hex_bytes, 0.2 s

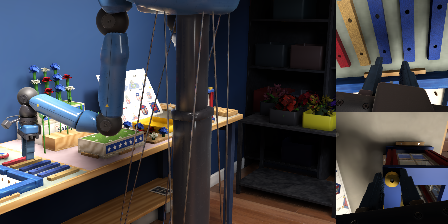R 140 385 2589, -1 100 -1, 91 0 -41, 31. L -529 519 1660, -6 100 1, 59 4 -81, 33. Base. Camera 1425, 0 21 98, 100 0 0

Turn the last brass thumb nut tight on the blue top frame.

7F88038048007FF80FFFF800800800800800800A55800800800
